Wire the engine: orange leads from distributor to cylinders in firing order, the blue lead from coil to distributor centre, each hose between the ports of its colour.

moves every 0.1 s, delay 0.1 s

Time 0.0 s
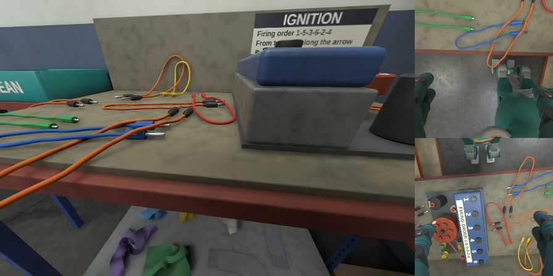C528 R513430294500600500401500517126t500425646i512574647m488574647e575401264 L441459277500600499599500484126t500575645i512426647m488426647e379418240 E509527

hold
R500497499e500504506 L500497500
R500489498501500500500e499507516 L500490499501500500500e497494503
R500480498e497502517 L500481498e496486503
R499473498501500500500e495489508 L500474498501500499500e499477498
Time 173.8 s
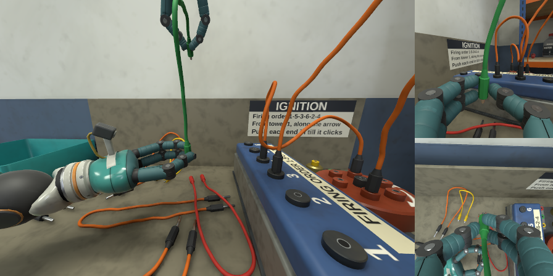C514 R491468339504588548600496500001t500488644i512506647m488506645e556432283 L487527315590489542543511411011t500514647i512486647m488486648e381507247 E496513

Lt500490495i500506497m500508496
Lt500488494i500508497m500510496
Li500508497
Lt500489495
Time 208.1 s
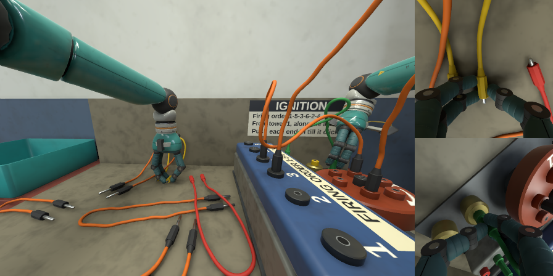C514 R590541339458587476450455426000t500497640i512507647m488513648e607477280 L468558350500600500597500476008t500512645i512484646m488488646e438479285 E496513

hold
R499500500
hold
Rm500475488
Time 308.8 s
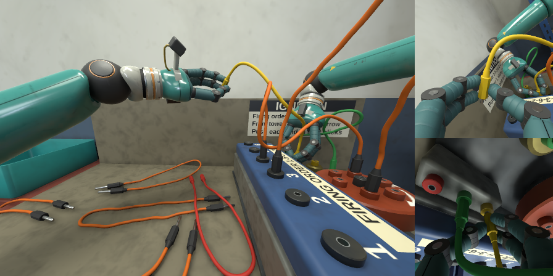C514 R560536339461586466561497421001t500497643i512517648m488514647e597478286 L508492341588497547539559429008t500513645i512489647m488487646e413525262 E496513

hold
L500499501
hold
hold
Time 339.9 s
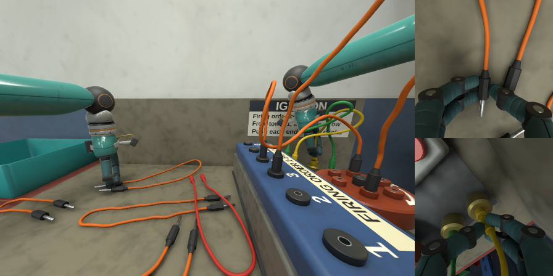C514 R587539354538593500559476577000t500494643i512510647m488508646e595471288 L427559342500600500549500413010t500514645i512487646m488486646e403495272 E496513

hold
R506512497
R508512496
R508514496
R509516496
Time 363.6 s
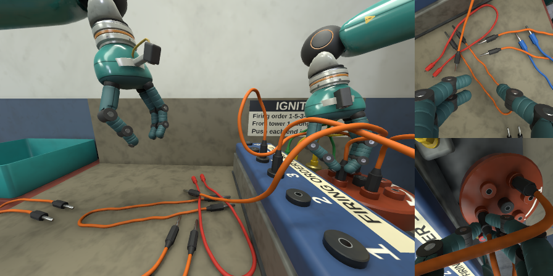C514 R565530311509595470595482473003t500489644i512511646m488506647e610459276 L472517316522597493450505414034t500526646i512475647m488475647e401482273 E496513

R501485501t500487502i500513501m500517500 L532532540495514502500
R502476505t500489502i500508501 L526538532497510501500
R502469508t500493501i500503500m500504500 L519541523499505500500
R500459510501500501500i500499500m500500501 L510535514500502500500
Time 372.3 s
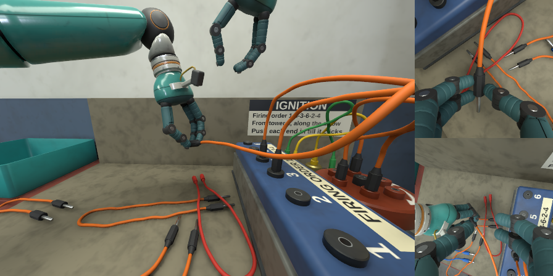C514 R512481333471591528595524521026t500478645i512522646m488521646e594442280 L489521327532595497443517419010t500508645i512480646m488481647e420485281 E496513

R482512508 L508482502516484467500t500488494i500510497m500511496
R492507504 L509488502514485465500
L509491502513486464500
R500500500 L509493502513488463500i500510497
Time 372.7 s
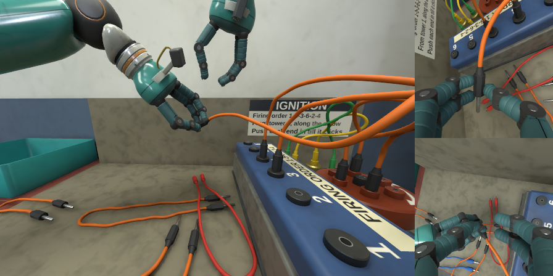C514 R505486337471591529595524521027t500478645i512522646m488522646e587444284 L494513329568567529480555419009t500507645i512480646m488481647e401498270 E496513

L508494502512490463500
R500500500500499500500 L508495503510492466500
L507495503508495470500
L506497503506497478500
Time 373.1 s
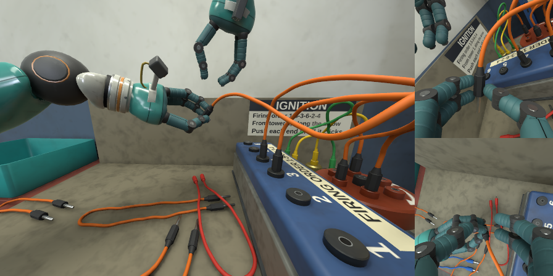C514 R505486337471591529595524522027t500478645i512522646m488522646e587444284 L497509330586521547523567430009t500507645i512481646m488481647e398522255 E496513

L503499503504497486500
L502499501502498492500
L501500500501500497500
hold
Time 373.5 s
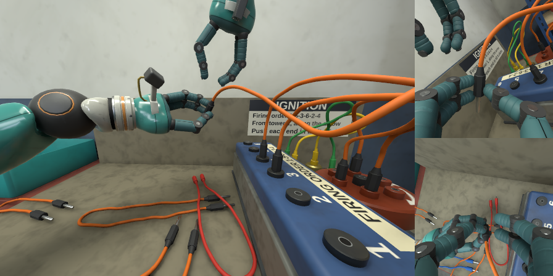C514 R505486337471591529595524522027t500478645i512522646m488522646e587444284 L499508331586502551538565434009t500507645i512481646m488481647e403532248 E496513

L500501500500500500500
hold
L500500500
hold
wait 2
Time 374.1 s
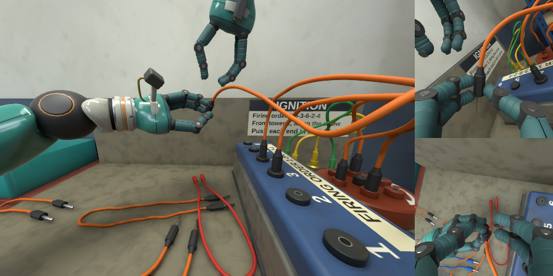C514 R505486337471591529595524521027t500478645i512522646m488522646e587444284 L498508331586502551538565434009t500507645i512481646m488481647e403532248 E496513

hold
R499506495501499500500
R499513491502498499500
R499520487503497498500
R498524484503496498500
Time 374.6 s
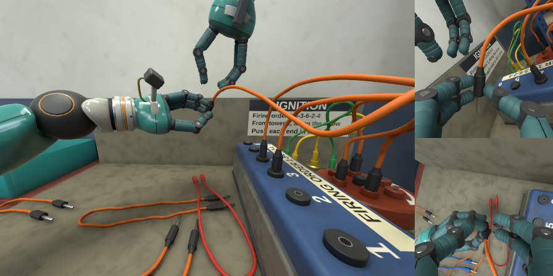C514 R505490334471591530595522524027t500478645i512522646m488522646e588445284 L498508331586502551538565434009t500507645i512481646m488481647e403532248 E496513

R497524485503496498500
R497522490502497498500
R497517497e499503501
R497513501
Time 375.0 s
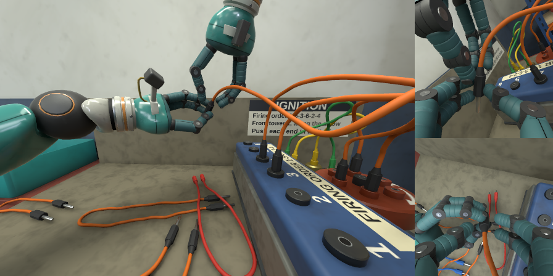C514 R504501329472591532594518529027t500478645i512522646m488522646e590448285 L498508331586502551537566434009t500507645i512481646m488481647e403532248 E496513

R497506502
R499504501500500500500
hold
hold
hold
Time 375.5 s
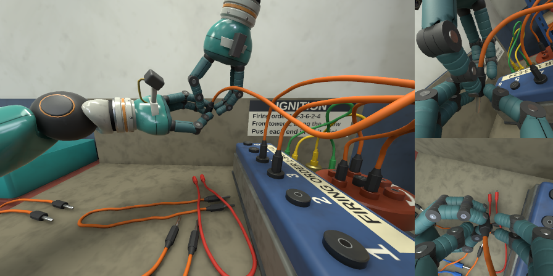C514 R503502330472590532594518529027t500478645i512522646m488522646e589449285 L498509331586502551538565434009t500507645i512481646m488481647e403532248 E496513

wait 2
R501499500t500504500i500496500m500495500
R501498499
R501499499t500504500m500495500
Rt500504500i500496500m500495500
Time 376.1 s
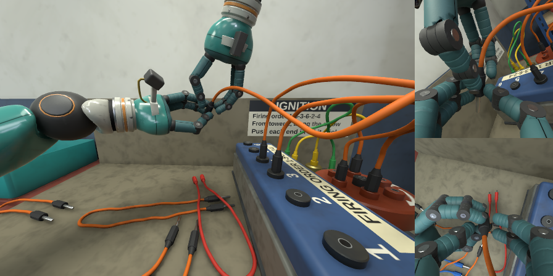C514 R503502329472590532594519529021t500481645i512519646m488518647e590449285 L498509331586502551538565434009t500507645i512481646m488481647e403532248 E496513

Rt500504500m500495500
Rt500504500i500496500m500495500
Rt500504500i500496500m500495500
Rt500499500m500495500
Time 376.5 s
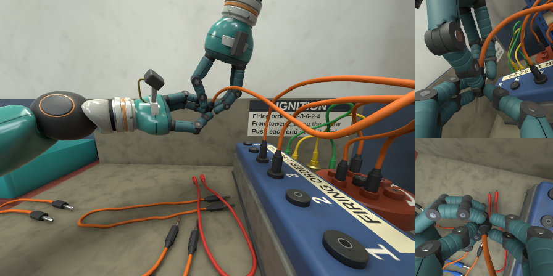C514 R503502329472590532594519529012t500485645i512515646m488513647e590449285 L498509331586502551537565434009t500507645i512481646m488481647e403532248 E496513

Rt500499500i500496501m500495500
Ri500496501m500495500
Ri500496500m500499500
Ri500494500
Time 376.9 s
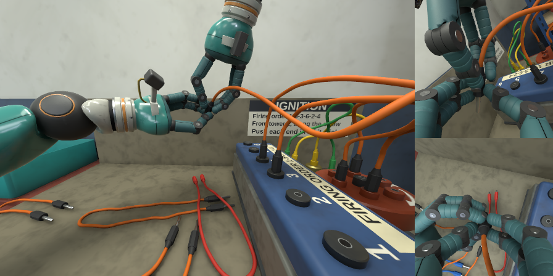C514 R503502329472590532594518529009t500483646i512511647m488509647e590449285 L498509331586502551538565434009t500507645i512481646m488481647e403532248 E496513

Rt500505498i500496498m500495498
Rt500515494i500490495m500488494
Rt500523489i500483491m500481491
hold
Rt500515493i500486494m500489496
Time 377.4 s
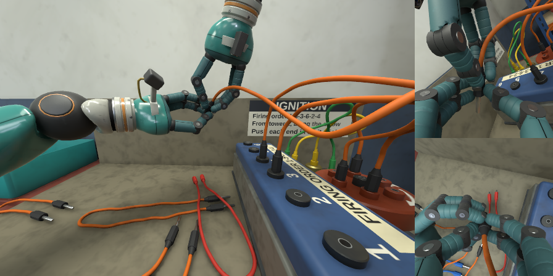C514 R503502329472590532594518529004t500487645i512510646m488505645e590449285 L498509331586502551538565434009t500507645i512480646m488481646e403532248 E496513

Rt500515493m500491496 Lt500490495i500509497m500509497
Lt500496498i500504499m500504499
Lt500501500i500499500m500499500
Lt500502500i500498500m500498500
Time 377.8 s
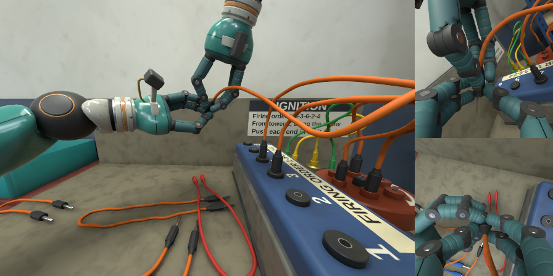C514 R503502329472590532594518529003t500487644i512510646m488504646e590449285 L498509331586502551538565434010t500507645i512480647m488481647e403532248 E496513

Lt500503500i500497500m500497500
Lt500504500i500496500m500496500
Lt500511500i500496500m500496500
Li500498500m500499500
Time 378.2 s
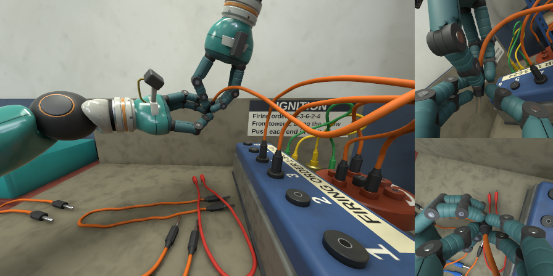C514 R503502329472590532594519529003t500487644i512510646m488504646e590449285 L498509331586502551538565434016t500511645i512477647m488478647e403532248 E496513

Lt500508501i500502500m500502500
Li500504500m500504500
Li500505500
L495500497i500503500
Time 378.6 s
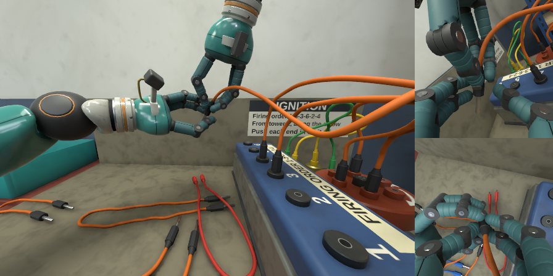C514 R503502329472590532594519530003t500487644i512510646m488504646e590449285 L498509331586502551538565434026t500521646i512478647m488478647e403532248 E496513

R500499500i500485493 L489500493
R502494502 L477501488498500503500
R506486505 L467502485496501507500i500502499
R511474510499502501500 L456506486493501515500i500503499
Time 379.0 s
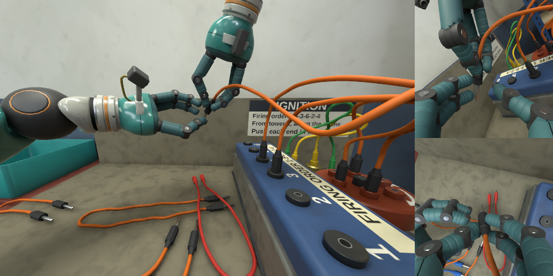C514 R504500330472590532594519530003t500487644i512510646m488504646e590449285 L491509328586505551536565433025t500521646i512479647m488480647e398532244 E496513

R516465514498504502500 L449509488489501524500i500501500
R521467518492514505500 L445510490486501529500
R523475519485526508500 L444511491484501531500
R522485519482533510500 L444512493484501533500
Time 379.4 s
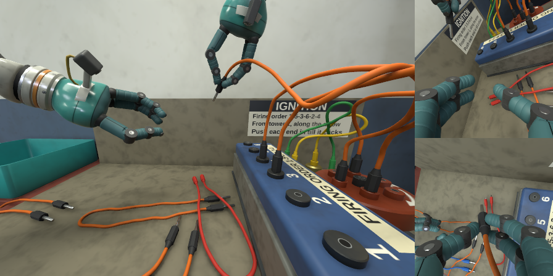C514 R512487336471591529596526513003t500487644i512510646m488504646e592445282 L469513322578543545512561422024t500521646i512480647m488480647e381515240 E496513

R519491517482535510500 L444512494483501534500
R517496516481535509500 L444513494483502533500
R516498515481534507500e493498502 L444513494483502533500
R516500514481534506500e492498503 L444515494483502532500
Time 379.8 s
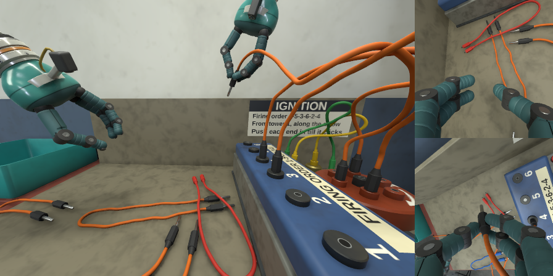C514 R520484343470594518583535457003t500487644i512510646m488504646e591445283 L444519319548583528486539409024t500521646i512480647m488480647e374493244 E496513

R516501513482535505500e491500504 L446517495484502530500
R516504514481536504500i500486494m500489494e489502505 L447520495485502527500
R515507514481535504500 L451524495487502523500
R516515515482533502500 L459530495491501515500
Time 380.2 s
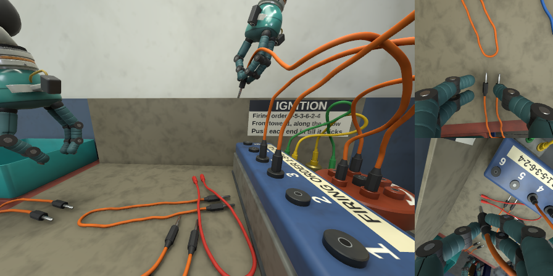C514 R527485349469595507546521414002t500488644i512510646m488504645e587444284 L420527315510599505474508404024t500521646i512480647m488480647e376484249 E496513

R515519514483531501500 L469527497497501507500
R512528511487523501500 L478524496
R509535508493513500500 L486517498
R507537505497506500500 L494508499
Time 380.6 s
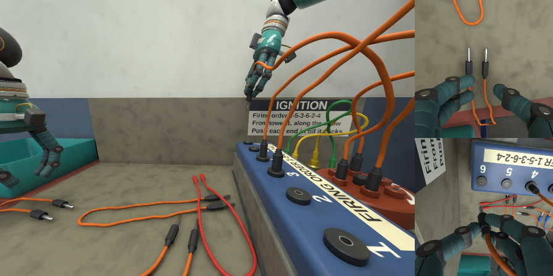C514 R533494354468595498508501400002t500488644i512510646m488504645e583449288 L407538313500600500472500404024t500521646i512480647m488480647e375485247 E496513

R505537504
R503529503
R502521502
R501512501
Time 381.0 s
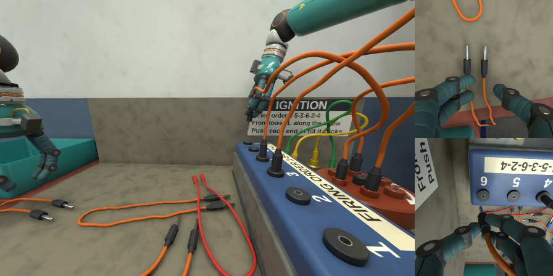C514 R534509355468595498505499400002t500488644i512510646m488504645e585457289 L406539313500600500472500404024t500521646i512480647m488480647e374486246 E496513

hold
hold
hold
hold
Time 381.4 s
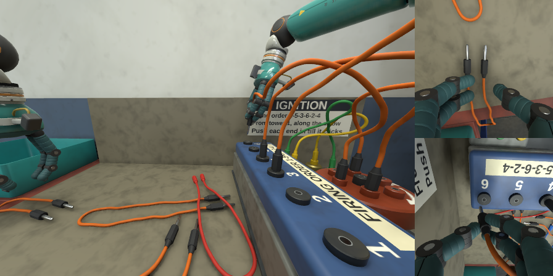C514 R535510356468595498505500400002t500488644i512510646m488504645e585458289 L406539313500600500472500404024t500521646i512480647m488480647e374486246 E496513

hold
R499503500496499497500 L502507499m500501500
R498506501493498494500 L505514498
R497509502492497493500t500516492i500485493m500488494 L508523497500501500500
R497509501492497494500t500514494i500486494m500489495 L509528497500502500500
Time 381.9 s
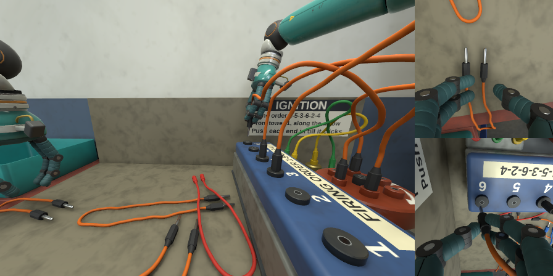C514 R534512356473596491507493401002t500488644i512510646m488504645e579459291 L407543312500600500472500404024t500521646i512480647m488480647e374487246 E496513

R499510500495499496500 L507529497
R500509500 L504524499
R501509500 L502518500
R500510499 L501515499e501503499
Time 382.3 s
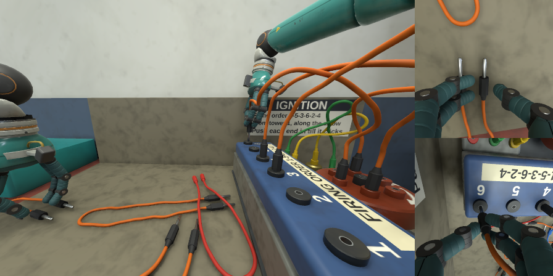C514 R534516356478596485508487401002t500488644i512510646m488504646e569462293 L410554312500600500470500405023t500521646i512480647m488481647e375493246 E496513

R500510500 L498512496
R500509500 L497508493
R500512500t500517492i500484493m500487494 L498506493
R500514500t500519490i500482491m500485492
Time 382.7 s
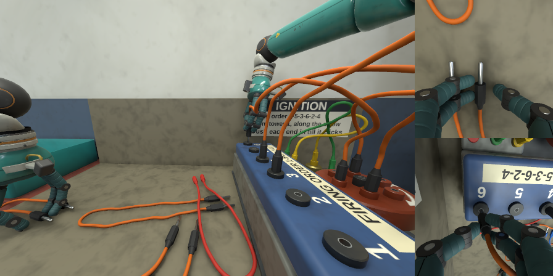C514 R534519356478596486508487401001t500488644i512510646m488504645e570464293 L409559310500600500470500404023t500521646i512480647m488480647e375495245 E496513

R499517500t500521489i500480490m500483491 Li500501500
R499516500
R499517500m500484492 Li500502500
R498519500i500480491
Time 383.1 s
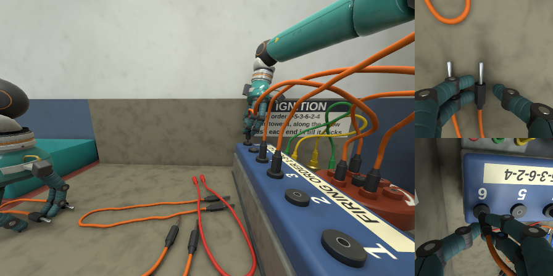C514 R533522356478596486508487401000t500490643i512510646m488503645e570465294 L409559310500600501470501404023t500520645i512479647m488480647e375495244 E496513

R498519500
hold
R499509499 Li500502500
R499509499
